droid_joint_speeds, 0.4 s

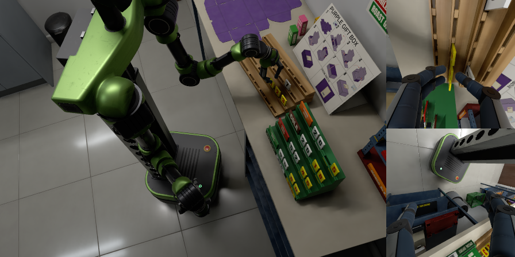R joints 42 -12 135 4 -110 -162, 279 -346 925, -17 46 -87, -52 71 48, 126, tips 0 -75 146, 12 74 147, -12 74 147. L joints 4 2 128 -9 -85 -148, 524 242 989, 21 -19 -96, 83 55 8, 17, tips 0 18 145, 12 -17 146, -12 -17 147. Torso joints 634. Base. Camera 497 -622 2210, -22 41 -89, 97 19 -15

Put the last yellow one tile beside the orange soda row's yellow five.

[0.00, 0.00, 0.00, 0.00, 0.00, 0.00, 0.00, 0.000, 0.000, 0.000, 0.000, 0.000, 0.000, 0.000, 0.000, 0.000, 0.05, -0.03, -0.02, 0.04, 0.06, -0.03, 0.86, 0.000, 0.000, 0.000, 0.000, 0.000, 0.000, 0.000, 0.000, 0.000, 0.000, 0.000, 0.000, 0.000]
